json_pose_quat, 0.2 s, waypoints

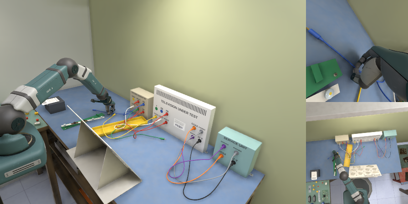R 681 322 -3, 2 -3 -100, 87 49 0, 0, tips 18 38 106, 19 52 108, 7 44 64. Base. Camera 16 -795 720, 63 65 -43, 73 -68 5
{"arm": {"position": [0.681, 0.322, -0.003], "rotation": [0.016, 0.507, 0.862, -0.008], "gripper": 0.000, "thumb": [0.018, 0.038, 0.106], "index": [0.019, 0.052, 0.108], "middle": [0.007, 0.044, 0.064]}, "base": [0.000, 0.000, 0.000]}

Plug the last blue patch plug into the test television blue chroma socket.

{"arm": {"position": [0.680, 0.324, 0.002], "thumb": [0.018, 0.043, 0.103], "index": [0.020, 0.046, 0.104], "middle": [0.007, 0.045, 0.063]}}
